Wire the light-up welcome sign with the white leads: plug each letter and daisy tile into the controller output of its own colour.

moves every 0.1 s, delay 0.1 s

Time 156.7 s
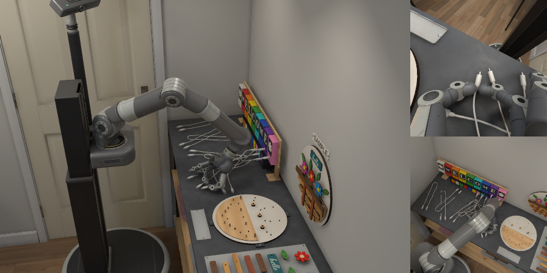C530 R507822677445579474445489583002t500483661i530610669m500509659r470615665e472702679

R500490500499500500500t500518488i500492505m500480488r500492505
R500494500t500515490i500491505m500485492r500492505
Rt500514491i500496502m500486493r500492505
Rr500492504
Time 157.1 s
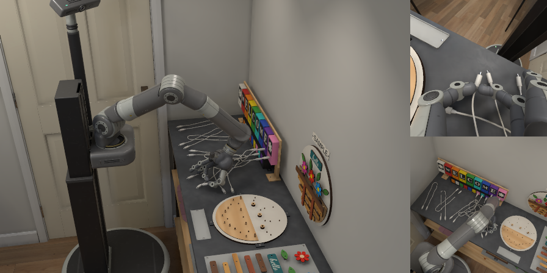C530 R507818677445579474445490583002t500483661i530600675m500508659r470605671e471699680

R500500501r500496502
hold
Ri500499500r500498501
R500502500
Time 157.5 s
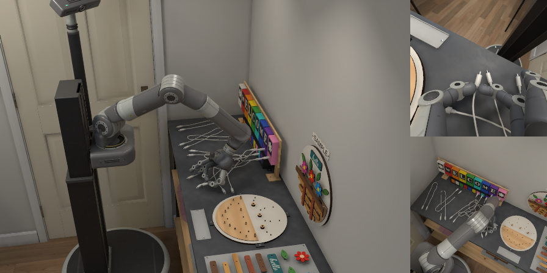C530 R507817678445579474445490583002t500483661i530598675m500509660r470599675e471699681

R500506499
R500509500i500498501
R500510500
R500511500
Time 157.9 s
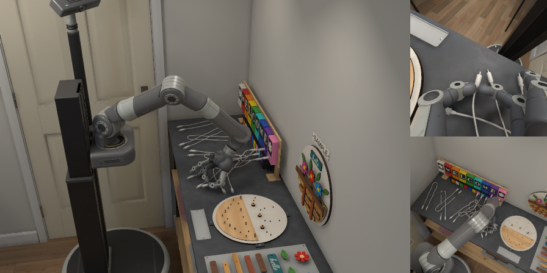C530 R507820678445579474445489583002t500483661i530597676m500509660r470597676e472701680

R500511500t500515490i500499500m500484490
R500512500t500517489m500481488e503507496
Rt500519487m500478486r500497501
Rt500521485m500475483
